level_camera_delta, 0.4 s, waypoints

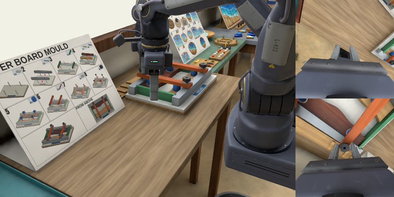R -19 408 1083, 0 100 0, 20 0 -98, 37. L 17 323 676, 0 100 0, 2 0 100, 31. Base. Camera 515, 0 45 89, 100 0 0

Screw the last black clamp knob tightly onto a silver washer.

R500500501500399499500 L500500500 B500500500
